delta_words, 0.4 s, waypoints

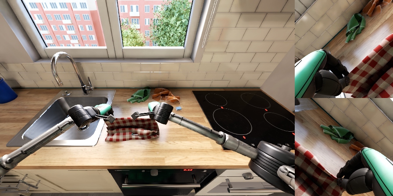R 25 467 406, -2 98 18, -13 -18 98, 0, tips 14 37 125, 21 48 125, 3 46 125, -12 47 121, -28 49 110. L -202 471 392, 1 99 17, -15 17 -97, 0, tips 17 -45 122, 20 -57 126, 4 -52 124, -12 -49 122, -27 -51 109. Base. Head 0 39. Camera 713, 0 64 77, 100 0 0

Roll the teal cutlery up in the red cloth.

R up 3 near 2t503525490i498487494m502495497r500500500l500500500 L up 3 near 2t501487494i500515495m500504498r500500500l500499500 E501500
